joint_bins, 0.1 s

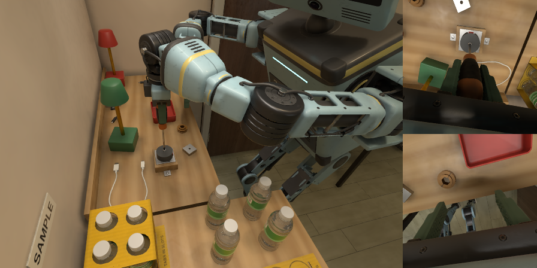R joints 111 56 -87 123 -93 90 -107, 418 -241 121, 0 0 -100, -11 -99 0, 78. L joints 121 1 -84 65 93 -97 -127, 552 -34 215, 0 0 -100, 20 98 0, 29. Torso joints 414. Base. Camera 651 497 631, -30 -68 -67, -94 34 7

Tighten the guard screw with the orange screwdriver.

128 128 128 128 128 128 128 182 128 127 128 127 127 128 118 0 128 128 128 128
